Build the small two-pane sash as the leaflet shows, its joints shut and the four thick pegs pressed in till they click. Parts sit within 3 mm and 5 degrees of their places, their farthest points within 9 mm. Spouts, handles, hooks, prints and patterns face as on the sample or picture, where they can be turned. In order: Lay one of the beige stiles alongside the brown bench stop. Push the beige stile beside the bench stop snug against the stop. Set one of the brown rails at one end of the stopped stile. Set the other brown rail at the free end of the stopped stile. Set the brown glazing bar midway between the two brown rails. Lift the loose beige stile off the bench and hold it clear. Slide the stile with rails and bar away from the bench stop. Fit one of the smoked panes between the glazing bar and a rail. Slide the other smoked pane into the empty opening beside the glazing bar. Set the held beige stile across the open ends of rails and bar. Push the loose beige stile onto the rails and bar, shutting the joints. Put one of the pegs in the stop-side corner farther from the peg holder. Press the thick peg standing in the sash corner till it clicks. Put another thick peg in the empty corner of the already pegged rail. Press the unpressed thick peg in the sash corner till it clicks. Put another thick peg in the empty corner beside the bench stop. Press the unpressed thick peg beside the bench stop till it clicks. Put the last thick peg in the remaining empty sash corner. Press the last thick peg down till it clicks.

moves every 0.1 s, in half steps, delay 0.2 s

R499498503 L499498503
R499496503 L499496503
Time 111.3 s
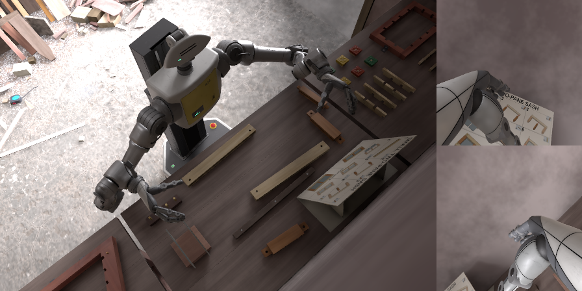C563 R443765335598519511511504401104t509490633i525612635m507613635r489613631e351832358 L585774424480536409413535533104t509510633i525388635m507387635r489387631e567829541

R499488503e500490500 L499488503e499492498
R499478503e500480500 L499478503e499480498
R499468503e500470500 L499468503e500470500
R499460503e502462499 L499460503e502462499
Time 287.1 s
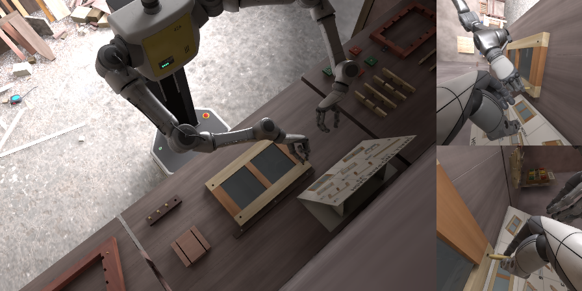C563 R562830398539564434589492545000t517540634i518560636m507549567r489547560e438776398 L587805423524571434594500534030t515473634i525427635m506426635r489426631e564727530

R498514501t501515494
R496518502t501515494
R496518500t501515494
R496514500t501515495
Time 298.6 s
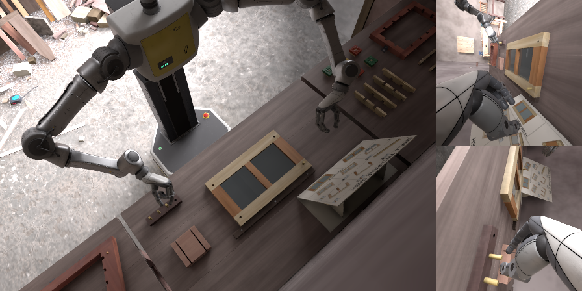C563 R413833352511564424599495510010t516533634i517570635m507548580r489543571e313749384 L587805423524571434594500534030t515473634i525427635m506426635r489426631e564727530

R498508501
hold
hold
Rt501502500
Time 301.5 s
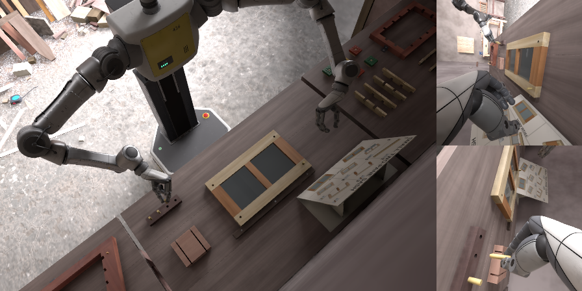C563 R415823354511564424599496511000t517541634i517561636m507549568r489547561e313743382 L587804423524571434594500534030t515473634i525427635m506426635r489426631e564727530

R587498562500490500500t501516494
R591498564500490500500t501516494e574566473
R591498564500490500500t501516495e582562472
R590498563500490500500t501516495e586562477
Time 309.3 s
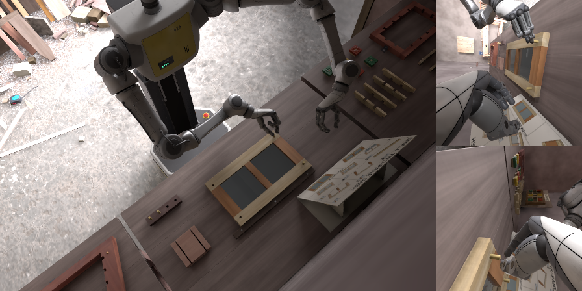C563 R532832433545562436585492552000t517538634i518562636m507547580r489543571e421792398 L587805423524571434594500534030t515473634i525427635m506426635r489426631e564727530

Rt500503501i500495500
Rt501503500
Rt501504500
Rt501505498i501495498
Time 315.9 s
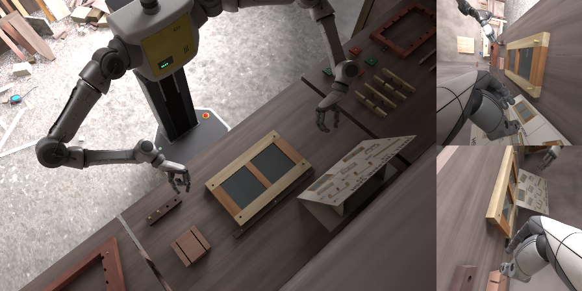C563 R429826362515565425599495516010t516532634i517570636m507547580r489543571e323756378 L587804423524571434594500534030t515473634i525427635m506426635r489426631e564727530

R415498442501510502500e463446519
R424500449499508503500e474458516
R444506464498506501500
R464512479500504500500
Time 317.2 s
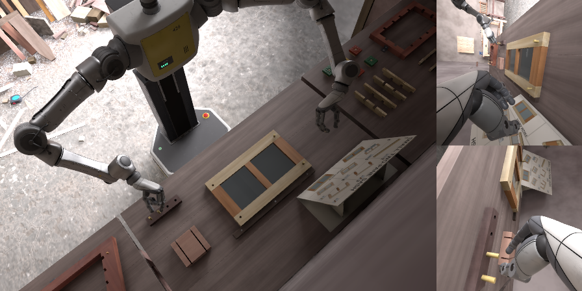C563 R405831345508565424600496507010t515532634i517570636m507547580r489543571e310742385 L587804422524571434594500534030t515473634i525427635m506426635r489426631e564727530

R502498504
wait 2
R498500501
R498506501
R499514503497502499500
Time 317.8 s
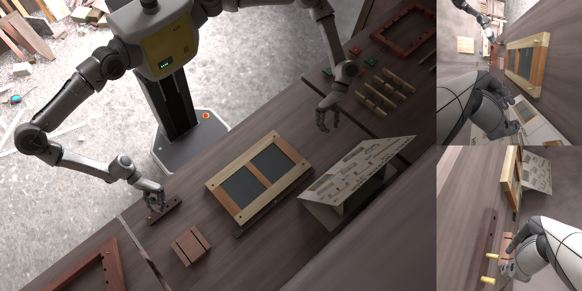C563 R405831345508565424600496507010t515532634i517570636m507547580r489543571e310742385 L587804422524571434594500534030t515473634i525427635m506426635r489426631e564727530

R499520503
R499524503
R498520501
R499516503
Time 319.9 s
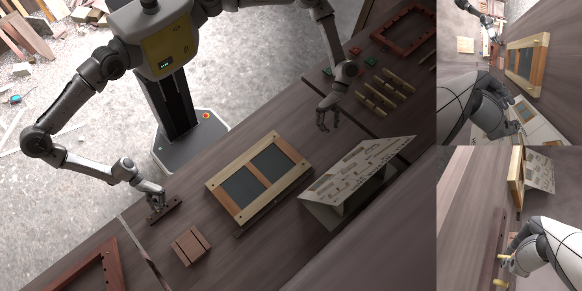C563 R405837345507564423600496506000t517541634i518560635m507548576r489543568e311748385 L587805422524571434594500534030t515473634i525427635m506426635r489426631e564727530

Rt501515495m500500497r500501497
R499492503t501515495m500500497r500501497
R499482503t501516494m500500497r500501497
R499472503t501516494m500500497r500501498
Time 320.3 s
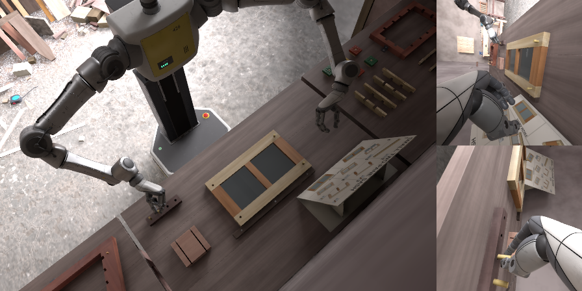C563 R405837345507564423600496506000t517541634i517560636m507548573r489544564e311748385 L587804422524571434594500534030t515473634i525427635m506426635r489426631e564727530

R498464501t501516494m500500497r500501498
R503454501t501516495m500501498r500502499e499460492
R506444499t501515495
R519450498500498500500t501515495
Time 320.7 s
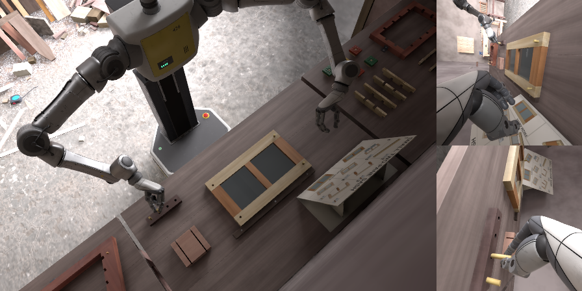C563 R405832345507564423600496506000t517541634i517560636m507548569r489545561e310744385 L587804422524571434594500534030t515473634i525427635m506426635r489426631e564727530

R539468498500496500500t501516494
R565484497500496500500t501516494
R587492494500494500500t501516494
R602496493500492500500t501515495
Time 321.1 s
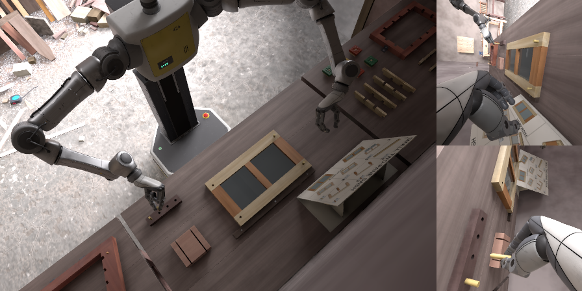C563 R409823345508564424600496507000t517541634i517560636m507549568r489547561e311738383 L587804423524571434594500534030t515473634i525427635m506426635r489426631e564727530

R609498495500492500500t501515495
R609498495500492500500t501515495e581542457
R609496495500492500500t501516494e587536459
R609496495500492500500t501516494e590530462
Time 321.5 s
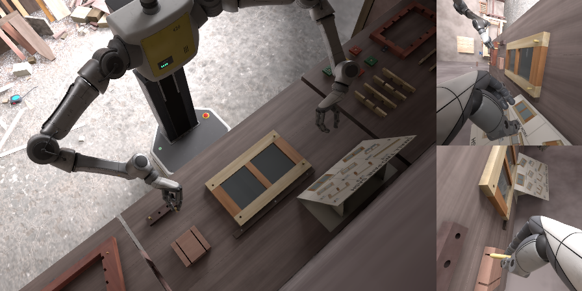C563 R429823343512564424599496512000t517541634i517560636m507549568r489547561e323748376 L587805422524571434594500534030t515473634i525427635m506426635r489426631e564727530

R609496495500492500500t501516494e592526465
R609496493499492498500t500515495e594526471
R609496493499492498500t500515495
R607496494502492499500t500515495
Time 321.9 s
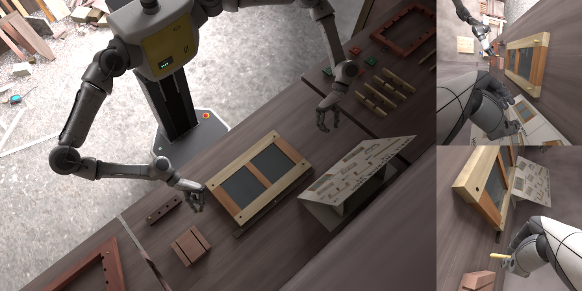C563 R453823342515564425598497517000t517541634i517560636m507549568r489547561e341754368 L587805422524571434594500534030t515473634i525427635m506426635r489426631e564727530

R607496494502492499500t500516494
R602496493500492500500t500516494
R590498495500494500500t500516494
R566506496500496500500t500515495
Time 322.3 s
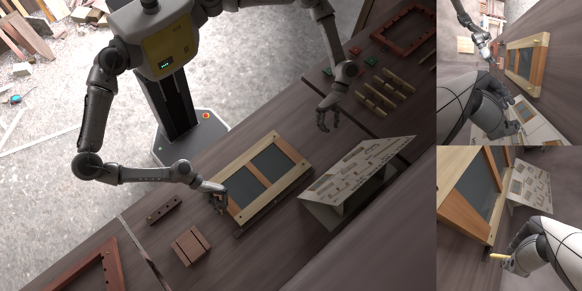C563 R476822340520565426597496523000t517541634i517560636m507549568r489547561e360758364 L587805423524571434594500534030t515473634i525427635m506426635r489426631e564727530

R539520500t500515495e546518504
R517528499499498498500t500515495e526524508
R504530498t500516494
R498522501t500516494
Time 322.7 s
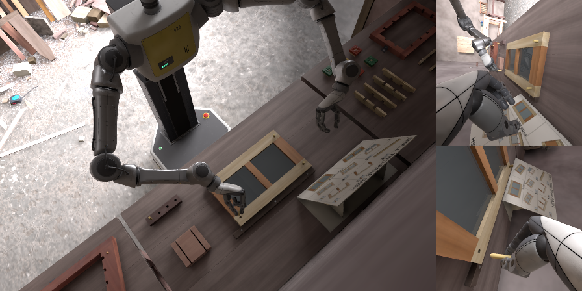C563 R491824339522565427597497526000t517541634i517560636m507549568r489547561e374761364 L587805423524571434594500534030t515473634i525427635m506426635r489426631e564727530

R496510502t500516494
Rt500515494
Rt500515495
Rt500515495
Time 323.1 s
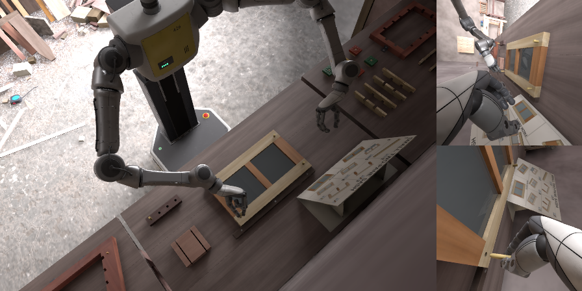C563 R492829339523564427596496526000t517541634i517560636m507549568r489547561e375765365 L587805423524571434594500534030t515473634i525427635m506426635r489426631e564727530

Rt500516495
Rt500516494
R496498500t500516494
Rt500516494
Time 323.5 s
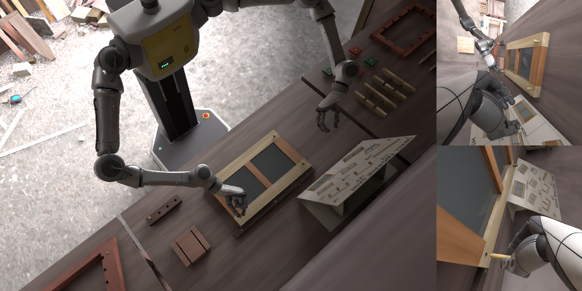C563 R492829339523564427596496526000t517541634i517560636m507549568r489547561e375765365 L587805423524571434594500534030t515473634i525427635m506426635r489426631e564727530

Rt500516494
Rt500515494
Rt499515494
R498500501t499516495
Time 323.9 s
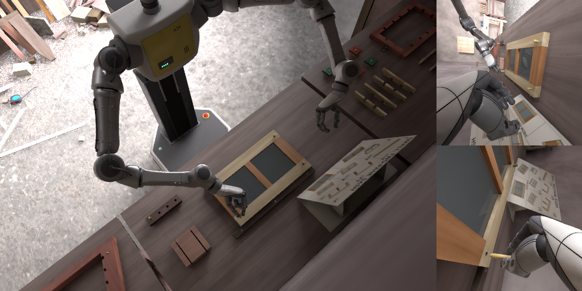C563 R492829339523564427596496526000t517541634i517560636m507549568r489547561e375765365 L587805423524571434594500534030t515473634i525427635m506426635r489426631e564727530

R496504500502500495500t499516495
R496510500503500492500t499516495
R496516500t499516494
R496518502t499516494
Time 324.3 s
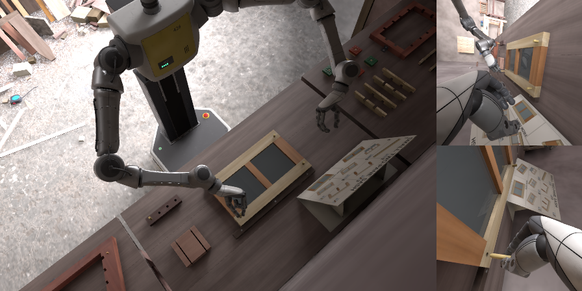C563 R492830339524564427596494526000t517541634i517560636m507549568r489547561e374766366 L587805423524571434594500534030t515473634i525427635m506426635r489426631e564727530

R496520502t499516494
R498522501t499516494
R498520501t499515494
R498518501t499515494
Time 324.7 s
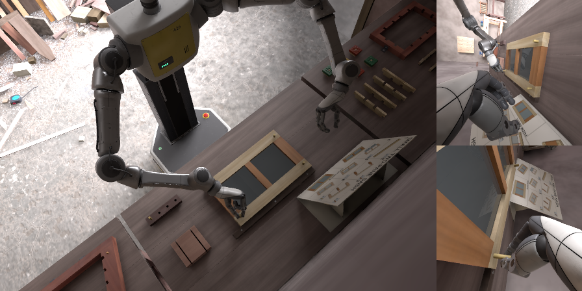C563 R491834339525565428596493526000t517541634i517560636m507549568r489547561e373771368 L587805423524571434594500534030t515473634i525427635m506426635r489426631e564727530

R498510501t499516494
Rt499516495
Rt499516495
Rt499516495
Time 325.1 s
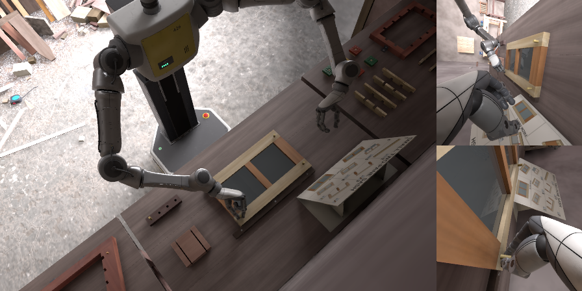C563 R492837339525564428596493526000t517541634i517560636m507549568r489547561e374774370 L587805423524571434594500534030t515473634i525427635m506426635r489426631e564727530

Rt499512496i502488496
Rt500504499i501496499
Rt500499500i500501500
hold
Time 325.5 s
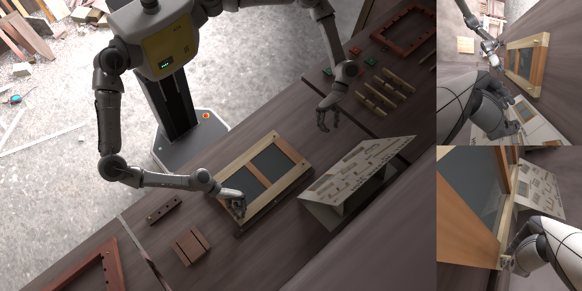C563 R492837339525564428596493526000t517541634i517561636m507549568r489547561e374774370 L587805423524571434594500534030t515473634i525427635m506426635r489426631e564727530

Rt500499500
Ri500501500
Rt500497500i500503500
Rt499496499i499505499
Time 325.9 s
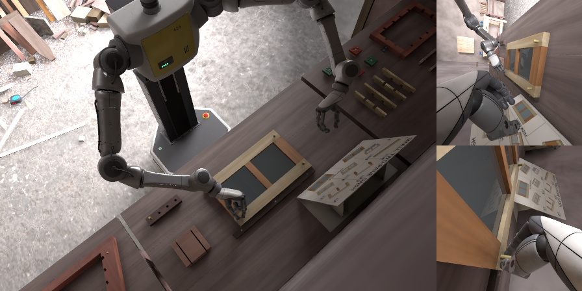C563 R492837339525564428596493526001t517539635i517562636m507549568r489547561e374774370 L587805423524571434594500534030t515473634i525427635m506426635r489426631e564727530

Rm500500501
Rt500499500i499502500m500501504r500498505
R496496502m500498507r500497507
R496490502m500496506r500497507
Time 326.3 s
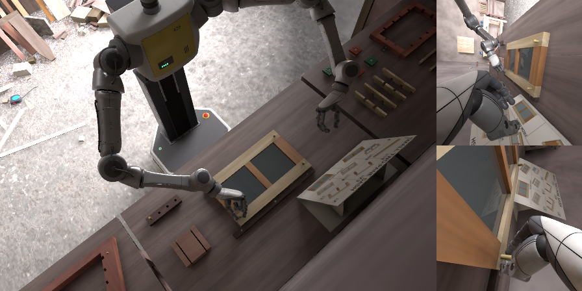C563 R492837339525564428596493526007t516535634i517566635m507549569r489546561e374774370 L587805423524571434594500534030t515473634i525427635m506426635r489426631e564727530

R498482501i500499500m500499506r500499506
R498474501m500500505
R498472501
R496478502r500500501
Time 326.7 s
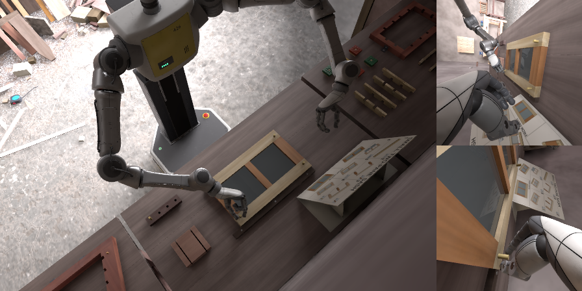C563 R492835339525564428596493526005t516535634i517566636m507546577r489543570e373773369 L587805423524571434594500534030t515473634i525427635m506426635r489426631e564727530

R497486503m500500501
hold
hold
Rt500502500i500498500
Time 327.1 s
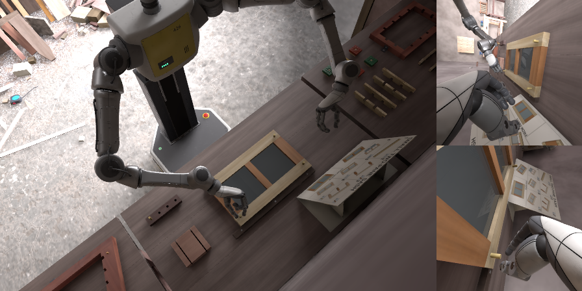C563 R491832339525564428596493526005t516535634i517566636m507547580r489543571e373770367 L587805423524571434594500534030t515473634i525427635m506426635r489426631e564727530

R499498503t501505500i501495500
Ri501495500
Rt501505500i501494500
Rt501504500i501495500
Rt501504500i501495500
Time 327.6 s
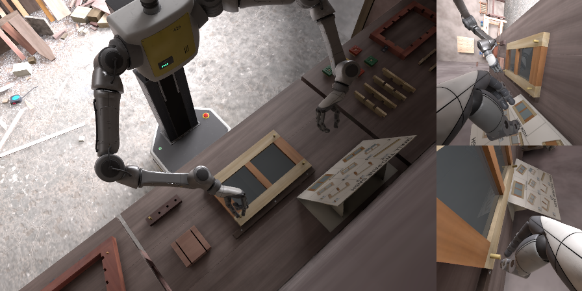C563 R492832339525564428596493526000t517540634i518562636m507547580r489543571e373770367 L587805423524571434594500534030t515473634i525427635m506426635r489426631e564727530

Rt501504500i500496500
Rt500504498i500494498
Rt501515494i502483493m500500498r500500498
Rt502519493i503481492m500500496r500500497
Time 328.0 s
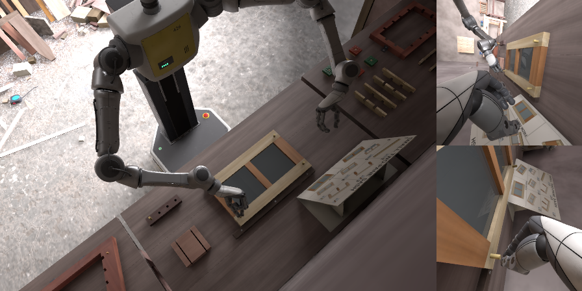C563 R492832339525564428596493526000t517543635i518557636m507547580r489543571e373770367 L587805423524571434594500534030t515473634i525427635m506426635r489426631e564727530

Rt501509498i501496499r500500497
Rt501505499i500502500m500500497r500500497
Rt501504499i498503501m500500499r500501499
Rm500500501r500500501
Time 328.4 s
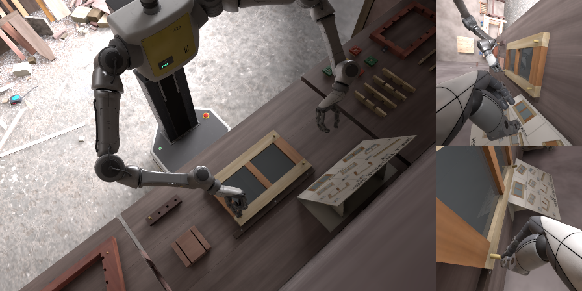C563 R492832339525564428596493526000t517542635i520553635m507547576r489543568e373770367 L587805423524571434594500534030t515473634i525427635m506426635r489426631e564727530

Rm500500503r500500503
Rt501506498i500496498m500500501r500500501
R498500501t501506498m500500499r500501498
R496506502m500500497
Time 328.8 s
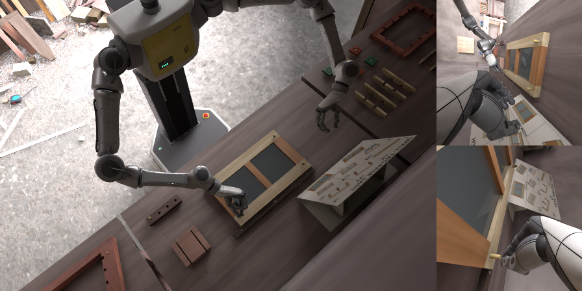C563 R492832339525564428596493526000t517543635i519557636m507547577r489543569e373770367 L587805423524571434594500534030t515473634i525427635m506426635r489426631e564727530

R496512502r500500498
R498514501r500500499
R498514501t502507498i502492498
R496520502t504520493i504480492m500501499e507512506
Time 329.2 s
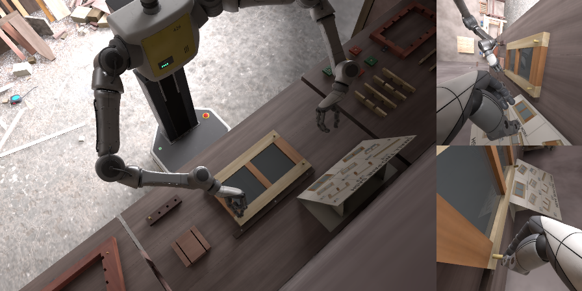C563 R491833340525564428596493526000t518544634i518557636m507547575r489544566e373771368 L587805423524571434594500534030t515473634i525427635m506426635r489426631e564727530

R496524502t506531485i506468484m500501498r500501498
R498528501t507534483i507466481m500500497r500501497
R498530501m500500497
Rt504534483m500500497r500501497
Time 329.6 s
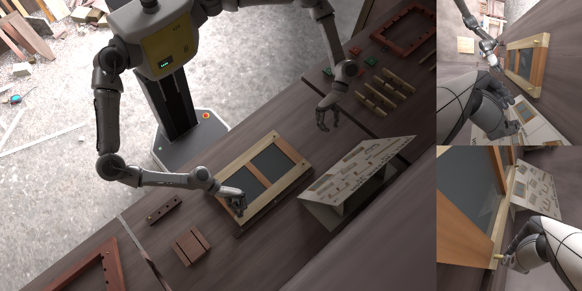C563 R491834340525563427596492526000t518545634i518555636m507548573r489545565e374772369 L587804423524571433594500534030t515473634i525427635m506426635r489426631e564727530

Rt504534483m500501497r500501497
Rt504534483
Rt504534483m500501498
R496526500t504535483
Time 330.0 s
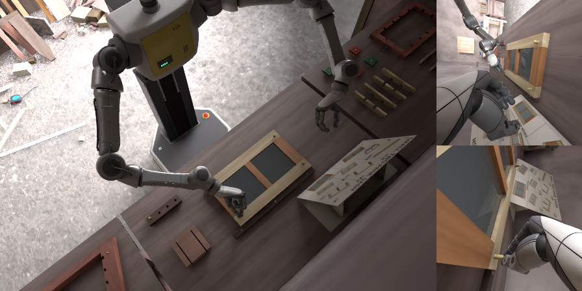C563 R492834340525563427596492526000t518545634i518555635m507548569r489546561e374772369 L587804423524571433594500534030t515473634i525427635m506426635r489426631e564727529

R496520500t504535483
R498508501t504534483
R498492501t504534483
R498478501t504533484i507468483
R498470501t504533484
